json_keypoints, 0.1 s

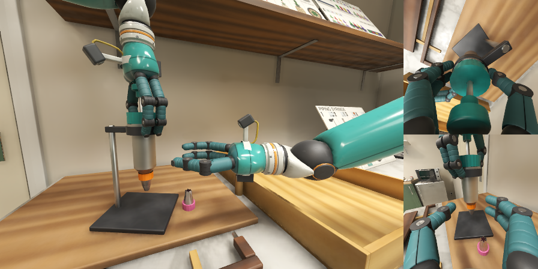R 476 -32 142, 28 96 -1, 96 -28 0, 54, tips 0 -36 146, 12 35 146, -12 35 146. L 500 51 202, -1 -1 -100, 83 56 -1, 60, tips 0 39 145, 12 -38 147, -12 -38 147. Base. Head -10 8. Camera 199 -16 226, 98 -17 -14, -17 -99 0
{"right": {"points": [442.3, -146.7, 143.4, 440.6, -21.2, 142.6, 511.5, -42.0, 142.4], "thumb": [0.0, -36.5, 145.6], "index": [11.5, 34.6, 146.1], "middle": [-11.5, 34.6, 146.0]}, "left": {"points": [501.2, 51.8, 322.2, 533.6, 73.7, 201.8, 467.2, 28.6, 202.5], "thumb": [0.0, 39.1, 145.3], "index": [11.5, -38.3, 146.6], "middle": [-11.5, -38.4, 146.6]}, "base": [0.0, 0.0, 0.000], "head": [-0.173, 0.140]}

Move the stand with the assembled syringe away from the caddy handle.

{"right": {"points": [441.9, -146.7, 143.4, 440.4, -21.1, 142.5, 511.6, -42.2, 142.4], "thumb": [0.0, -37.0, 144.8], "index": [11.5, 34.9, 146.2], "middle": [-11.5, 35.0, 146.1]}, "left": {"points": [501.1, 51.9, 322.4, 527.7, 69.7, 202.1, 472.8, 32.5, 202.7], "thumb": [0.0, 27.2, 143.4], "index": [11.5, -29.1, 145.7], "middle": [-11.5, -29.5, 145.7]}, "head": [-0.172, 0.139]}
